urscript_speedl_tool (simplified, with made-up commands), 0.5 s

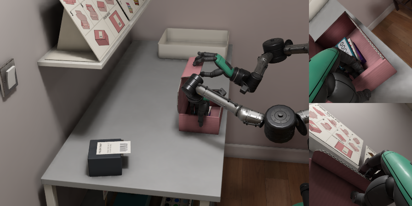R 158 685 1635, -95 26 20, -25 -97 7, 24, tips 15 27 124, 22 66 126, 3 67 126, -14 66 121, -28 92 108. L 170 853 1516, 1 100 -1, -33 0 -94, 26, tips 15 -25 124, 20 -67 127, 4 -64 125, -14 -62 122, -28 -63 109. Base. Camera 1706, -1 45 89, 100 2 0

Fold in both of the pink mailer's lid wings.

right: speedl(in_tool([-0.025, 0.035, -0.053, 0.34, 0.00, -0.01]), a=5)
right: rq_move(129)
right: set_thumb([0.000, -0.009, 0.000])
right: set_index([-0.002, 0.006, 0.001])
right: set_middle([0.002, 0.004, -0.001])
right: set_ring([0.002, 0.007, 0.000])
right: set_little([0.001, 0.006, -0.004])
left: speedl(in_tool([0.001, 0.011, -0.104, 0.01, 0.03, -0.14]), a=5)
left: rq_move(132)
left: set_thumb([0.000, 0.008, 0.000])
left: set_index([0.001, -0.009, -0.001])
left: set_middle([0.000, -0.014, 0.000])
left: set_ring([0.002, -0.010, -0.002])
left: set_little([0.000, -0.016, 0.001])
set_base([0.000, 0.000, 0.000])
